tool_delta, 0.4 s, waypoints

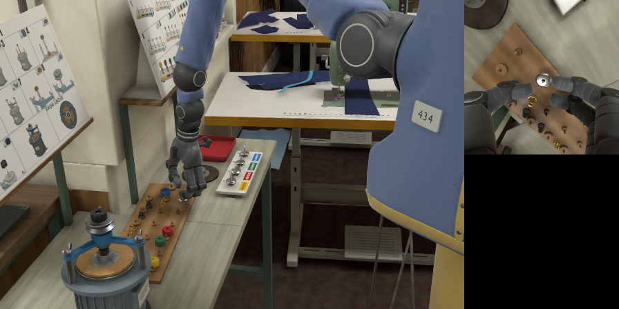R -180 889 1588, -16 99 6, 57 14 -81, 27, tips 0 -25 158, 15 24 160, -15 24 160. Base. Camera 936, -2 44 90, 100 4 0

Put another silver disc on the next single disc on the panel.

R504503528500500500500t500500500i500500500m500500500 B500500500
